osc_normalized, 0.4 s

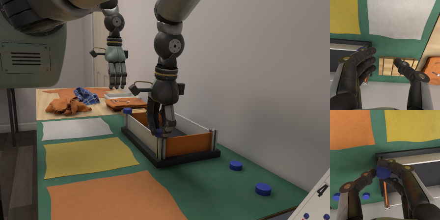R 367 -175 109, 0 13 -99, 0 99 13, 29, tips 0 -27 143, 23 -6 141, 0 20 148, -23 2 144. L 345 214 185, 0 0 -100, 0 100 0, 39, tips 0 29 145, 23 -27 147, 0 -28 147, -23 -27 146. Base. Camera 65 -795 330, 44 87 -23, 90 -44 4

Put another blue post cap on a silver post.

[0.013, 0.002, -0.007, -0.003, 0.003, 0.000, 0.78, 0.000, 0.000, 0.000, 0.000, 0.000, 0.000, 0.000, 0.000, 0.000, 0.000, 0.000, 0.000, 0.000, 0.000, 0.000, 0.000, 0.000, 0.000, 0.37, 0.000, 0.000, 0.000, 0.000, 0.000, 0.000, 0.000, 0.000, 0.000, 0.000, 0.000, 0.000, 0.000, 0.000, 0.000]
